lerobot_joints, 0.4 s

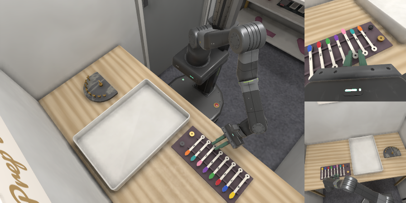R joints -63 56 69 121 -65 116, 450 450 870, 72 -29 -63, -37 -93 0, 17. Torso joints 441. Base. Camera 834 492 1864, -29 -39 -87, -73 68 -7
{"j1.pos": -62.5, "j2.pos": 55.6, "j3.pos": 69.5, "j4.pos": 121.2, "j5.pos": -65.0, "j6.pos": 116.3, "grip.pos": 16, "t1.pos": 441.0, "forward.pos": 0.0, "left.pos": 0.0, "turn_left.pos": 0.0}

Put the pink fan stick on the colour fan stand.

{"j1.pos": -57.8, "j2.pos": 44.1, "j3.pos": 79.8, "j4.pos": 119.3, "j5.pos": -58.8, "j6.pos": 107.8, "grip.pos": 0, "t1.pos": 440.9, "forward.pos": -0.2, "left.pos": 0.0, "turn_left.pos": 0.0}
